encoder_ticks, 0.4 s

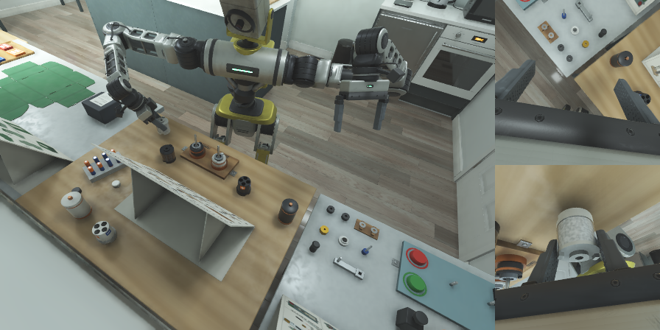R joints 74 99 -86 130 114 -83 -100, 211 -305 62, -30 40 -87, -80 -61 0, 51. L joints 134 85 -89 127 -85 110 -121, 337 373 304, 45 16 -88, 34 -94 0, 110. Torso joints 379. Base. Camera 901 140 704, -65 -7 -75, -19 98 7
2886,3176,1064,3530,3343,1103,906,51,3573,3013,1037,3491,1080,3296,674,110,379,0,0,2048

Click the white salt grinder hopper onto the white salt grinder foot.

2965,3054,1199,3541,3448,1051,1176,43,3573,3014,1037,3491,1081,3296,674,110,379,0,0,2048
